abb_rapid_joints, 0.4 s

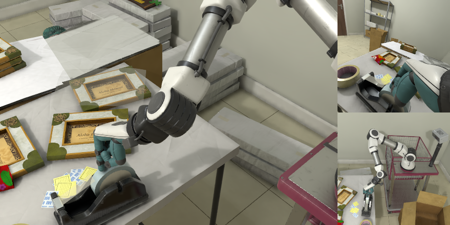R joints -74 -65 -112 131 43 -62 -44, 609 -543 143, 32 -5 -95, 11 -99 9, 0, tips 21 44 81, 17 47 124, 6 43 74, -10 40 66. Camera 860 -33 762, -50 -58 -64, -76 65 1
MoveAbsJ [-74.4,-65.1,-112.5,131.3,43.4,-62.5,-44.4], vmax, fine, tool0;
g_MoveTo 0.0;
Set_thumb [21.4,44.5,80.7];
Set_index [17.3,47.3,124.4];
Set_middle [6.0,43.4,74.1];
Set_ring [-9.9,40.1,66.2];

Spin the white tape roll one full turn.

MoveAbsJ [-66.8,-62.8,-110.8,136.7,42.2,-60.6,-44.9], vmax, fine, tool0;
Set_thumb [22.1,45.1,81.4];
Set_index [16.4,48.0,124.6];
Set_middle [5.9,43.1,74.5];
Set_ring [-9.9,40.1,66.1];
